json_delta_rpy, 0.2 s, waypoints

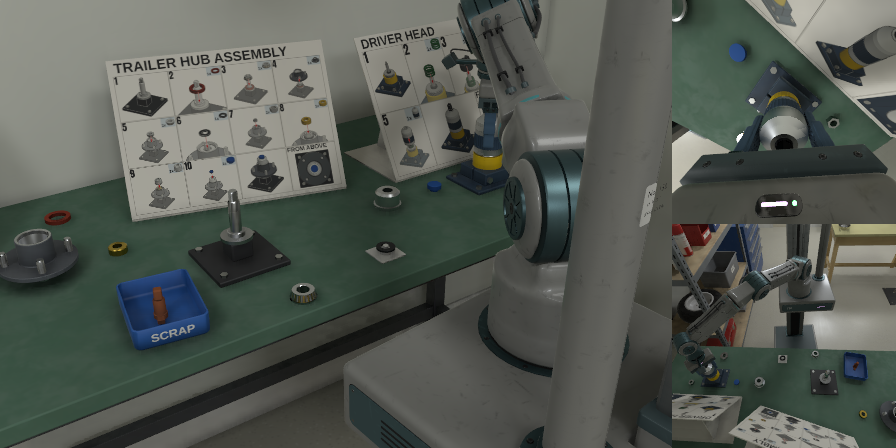R 579 -477 97, 0 0 -100, 62 -78 0, 57. Camera -346 613 648, 70 -53 -47, -61 -79 -2

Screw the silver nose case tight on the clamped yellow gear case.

{"arm": {"position": {"x": 0.9, "y": -1.3, "z": 1.0}, "rotation": {"roll": 0.0, "pitch": 0.0, "yaw": -27.0}, "grip": 0.43}}
